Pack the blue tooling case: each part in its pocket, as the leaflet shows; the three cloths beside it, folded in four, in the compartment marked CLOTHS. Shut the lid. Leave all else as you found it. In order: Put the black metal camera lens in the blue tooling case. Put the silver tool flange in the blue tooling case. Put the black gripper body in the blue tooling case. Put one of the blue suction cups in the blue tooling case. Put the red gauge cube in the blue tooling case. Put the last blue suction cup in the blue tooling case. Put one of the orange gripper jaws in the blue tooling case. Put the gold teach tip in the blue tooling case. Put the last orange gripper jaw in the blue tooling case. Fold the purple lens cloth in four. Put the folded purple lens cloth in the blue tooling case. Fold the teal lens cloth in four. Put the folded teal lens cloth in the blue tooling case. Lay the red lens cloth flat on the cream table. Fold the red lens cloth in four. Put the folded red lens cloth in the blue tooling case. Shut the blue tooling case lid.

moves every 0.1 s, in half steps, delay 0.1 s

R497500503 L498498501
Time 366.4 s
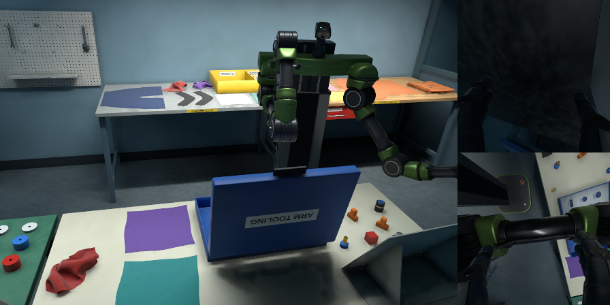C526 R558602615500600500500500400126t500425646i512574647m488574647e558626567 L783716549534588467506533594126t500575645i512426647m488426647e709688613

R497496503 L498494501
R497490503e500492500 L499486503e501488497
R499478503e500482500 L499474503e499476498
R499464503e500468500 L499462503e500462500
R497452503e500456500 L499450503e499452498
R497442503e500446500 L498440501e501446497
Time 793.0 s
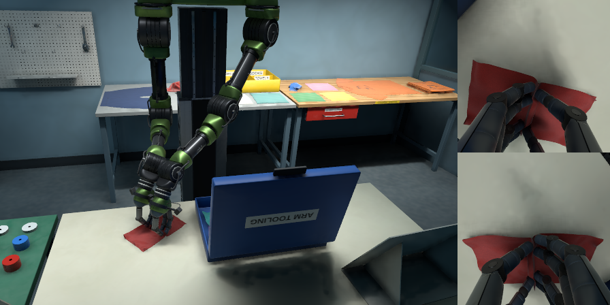C526 R427710521507600495558500582000t500491647i512510647m488506648e427636622 L443710508500600500453501412000t500510646i512494648m488492647e498614584

Ri500494499 Lm500507499
Ri500494499 Lt500486494i500512495m500510495
Rt500513494i500492496m500488495 Lt500475487i500520490m500518490
Rt500524487i500484492m500479490 Lt500467479i500527485m500524485
Rt500532479i500479487m500473484
Rt500531480
Lt500469480m500523487
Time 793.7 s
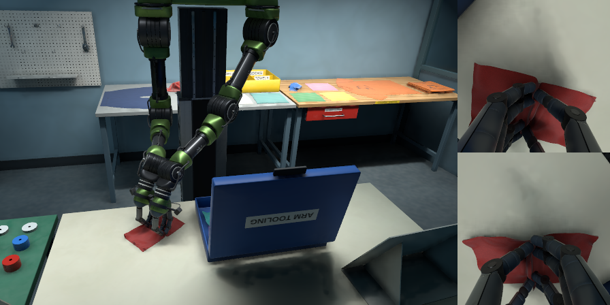C526 R428710521508600495558500582000t500492645i512503645m488504647e427636622 L443710508500600501452501412000t500509645i512495647m488496646e498613584

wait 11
R502492504 L503494503
R502482504 L503484503
R502472504 L503472503
R500464504 L503462501i500525486
R500460504 L503460503
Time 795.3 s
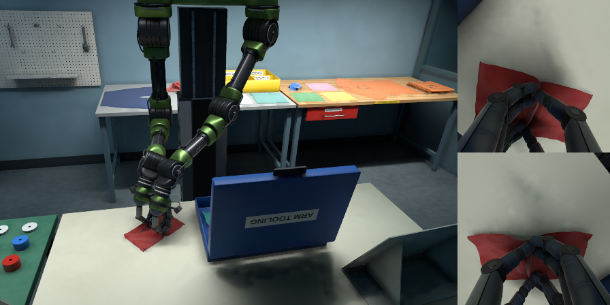C526 R428707521508600496558499582000t500492645i512503645m488504647e427636622 L443707508500600501453501412000t500508645i512495647m488496646e499615585

R500458504 L503456503498500501500
R501458502498500501500 L503456503498498501500
R501456502498498501500 L504454500
R501452502 L505450502500494500500
R501448502500496500500 L506446504500492500500
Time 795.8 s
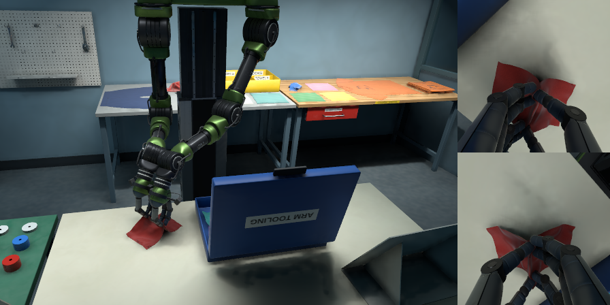C526 R428699521507600495557500582000t500492645i512503645m488504647e427636624 L443699508500600500453500412000t500508645i512495647m488496646e502619590

R501444502500496500500 L506444504500490500500
R501444502501494502500 L509444505500490500500
R503444501501494502500 L509442505500490500500
R504444500500492500500 L511442506499488498500
R507442497500488500500 L516442506499486498500
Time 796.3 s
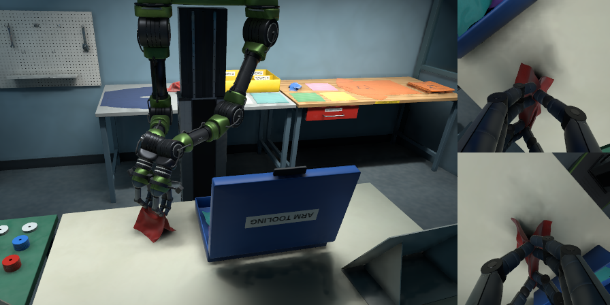C526 R428687520507600495554500584000t500492645i512503645m488504647e427636624 L444687509499600500459500409000t500508645i512495647m488496646e504622593

R512442492500484500500 L522444505500482500500
R516444491500480500500 L527444506500480500500
R519448489500478500500 L531446506500478500500
R517456490500480500500 L529456507502480499500
R512466492500484500500 L524466505502484499500
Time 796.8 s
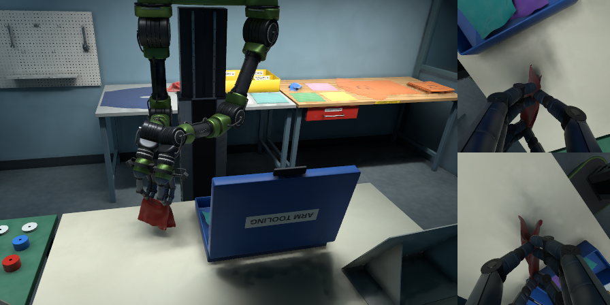C526 R431676518508600496543500590000t500492645i512503645m488504647e427636622 L449676510499600500472499404000t500508645i512495647m488496646e506624595

R507480497500490500500 L515478504
hold
hold
hold
R501498502
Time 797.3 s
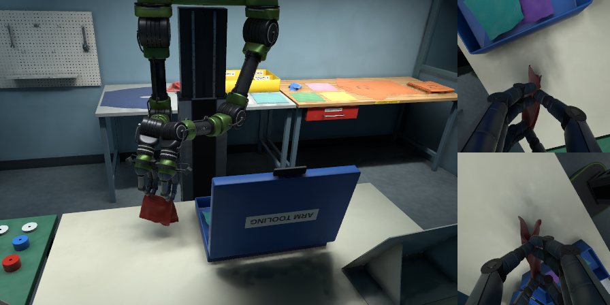C526 R432673517508600496538500593000t500492645i512503645m488504647e427637620 L451673510500600500477500403000t500508645i512495647m488496646e507625596

hold
hold
hold
hold
hold
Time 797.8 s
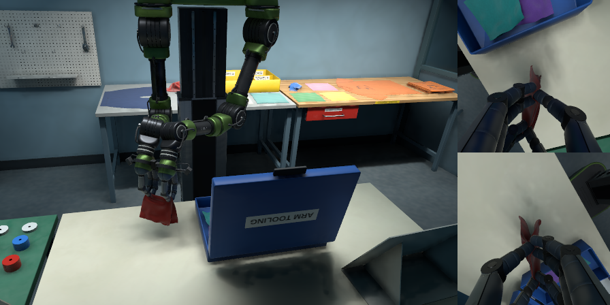C526 R432673517508600496538500593000t500492645i512503645m488504647e427637620 L451673510500600500477500403000t500508645i512495647m488496646e507624596

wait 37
R510494498500496500500 L513494499498496501500
R521488493499492503500 L525488498498492501500
R537480486499486503500 L542480496496486502500
R550474480497480503500 L557474496497482503500
R559472476496476502500 L567472494497480503500
R561472475496474502500 L570472495497478503500
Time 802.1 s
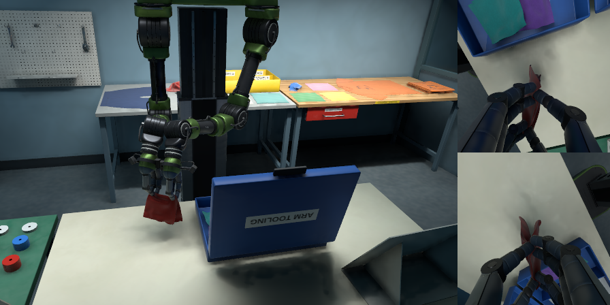C526 R437670515507600496531501595000t500492645i512503645m488504647e427637617 L456670509499600499483499401000t500508645i512495647m488496646e510626597

R563474474496476502500 L572474494497478503500
R565476473496478502500 L571476492496480502500
R567480474498480501500 L572480490498482501500
R567484474498482501500 L574486489498484501500
R568490476498484501500 L576490488498486501500
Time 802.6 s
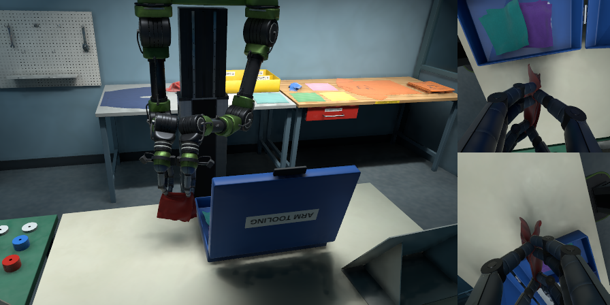C526 R450665509507600495515504599000t500492645i512503645m488504647e428637609 L470665507496600496498496400000t500508645i512496647m488496646e516629600

R569494478498484501500 L576494488498488501500
R569496478498486501500 L574496489498490501500
R569498478497486499500 L574498489497490499500
R569498478497488499500 L571498488497490499500
R569498478497488499500 L571500488497490499500
